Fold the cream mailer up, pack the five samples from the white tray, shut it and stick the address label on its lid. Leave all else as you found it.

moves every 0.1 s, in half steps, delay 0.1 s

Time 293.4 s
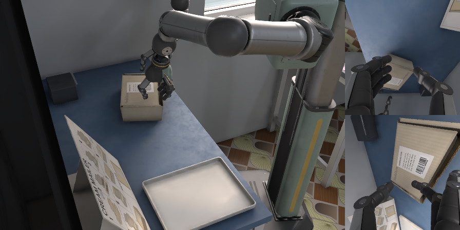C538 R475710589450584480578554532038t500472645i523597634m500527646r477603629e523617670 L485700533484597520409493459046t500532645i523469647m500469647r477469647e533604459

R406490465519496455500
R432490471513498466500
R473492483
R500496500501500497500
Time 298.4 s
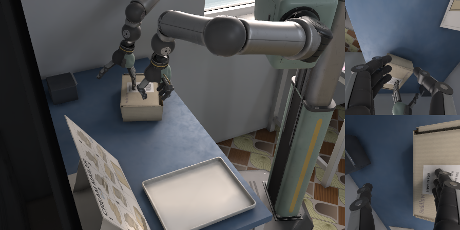C538 R445725593470595498595530505126t500424645i523574646m500574647r477573646e511625645 L485700533484597520409493459046t500532645i523469647m500469647r477469647e533604459

R507500501r500501500
R513484500
R523484501
R533494502
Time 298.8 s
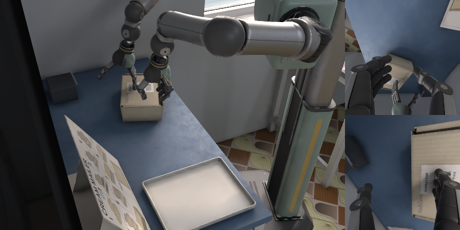C538 R447724593470595498595530506126t500425645i523574647m500574647r477574646e512624647 L484700533484597520409493459046t500532645i523469647m500469647r477469647e533605459

R529514503
R512524500
R502520499
hold
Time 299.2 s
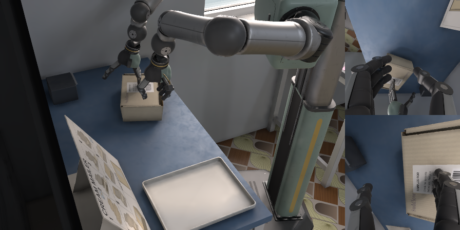C538 R451725594470595498595530505126t500425645i523574646m500575646r477575646e512625649 L485700533484597520409493459046t500532645i523469647m500469647r477469647e533604459

R507500501
R513484502r500499501
R524484503
R535494501
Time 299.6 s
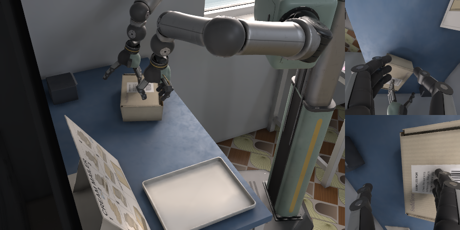C538 R452724594470595498595530506126t500425645i523574646m500574647r477574647e513624651 L484700533484597520409493459046t500532645i523469647m500469647r477469647e533605459

R529514503
R512526500
R503520501
R503516501r500499500
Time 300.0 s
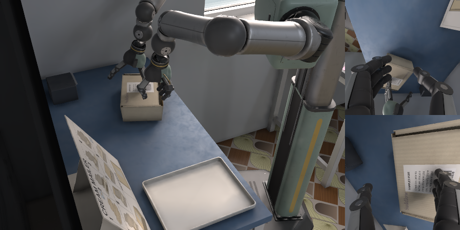C538 R456725594470595498595530505126t500425645i523574646m500574647r477574647e513625652 L485700533484597520409493459046t500532645i523469647m500469647r477469647e533604459

R507502501
R514486501
R524484503r500501499e504484507
R533492502e504488507
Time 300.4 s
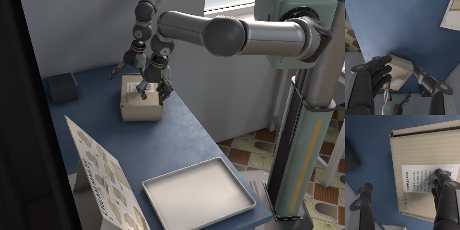C538 R458724594470595498595530506126t500425645i523574646m500574647r477573647e514623653 L484700533484597520409493459046t500532645i523469647m500469647r477469647e533605459

R526512502e500510504
R512526500e495522496
R500522500
hold
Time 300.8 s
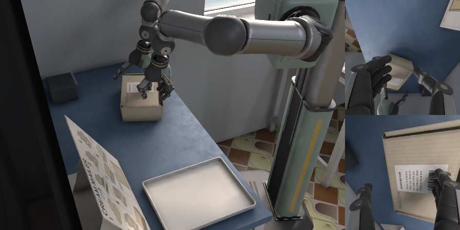C538 R462725594470595498595530505126t500425645i523574646m500575646r477574646e514624654 L485700533484597520409493459046t500532645i523469647m500469647r477469647e533604459

Rr500500501
Rm500499501
hold
Rm500498501
